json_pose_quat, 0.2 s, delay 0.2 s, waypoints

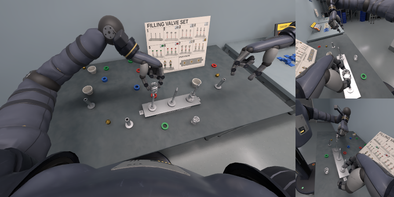R 423 -331 241, -43 16 -89, 34 94 0, 27, tips 15 18 124, 15 76 125, 7 43 74, -10 40 66, -21 39 60. L 383 -4 199, -43 -16 -89, -34 94 0, 14, tips 15 -27 124, 16 -67 125, 6 -45 62, -10 -42 56, -22 -41 51. Base. Camera 121 4 503, 55 3 -83, 6 -100 0
{"right": {"position": [0.423, -0.331, 0.241], "rotation": [0.230, -0.168, -0.958, -0.041], "gripper": 0.027, "thumb": [0.015, 0.018, 0.124], "index": [0.015, 0.076, 0.125], "middle": [0.007, 0.043, 0.074], "ring": [-0.010, 0.040, 0.066], "little": [-0.021, 0.039, 0.060]}, "left": {"position": [0.383, -0.004, 0.199], "rotation": [0.233, 0.166, -0.957, 0.041], "gripper": 0.014, "thumb": [0.015, -0.027, 0.124], "index": [0.016, -0.067, 0.125], "middle": [0.006, -0.045, 0.062], "ring": [-0.010, -0.042, 0.056], "little": [-0.022, -0.041, 0.051]}, "base": [0.000, 0.000, 0.000]}

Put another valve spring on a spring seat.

{"right": {"position": [0.414, -0.320, 0.220], "rotation": [0.231, -0.170, -0.957, -0.040], "thumb": [0.014, 0.018, 0.124], "ring": [-0.010, 0.041, 0.066]}, "left": {"position": [0.383, -0.003, 0.185], "rotation": [0.233, 0.166, -0.957, 0.040], "gripper": 0.000, "thumb": [0.016, -0.038, 0.121], "index": [0.016, -0.056, 0.122], "middle": [0.006, -0.044, 0.063], "little": [-0.021, -0.041, 0.051]}}
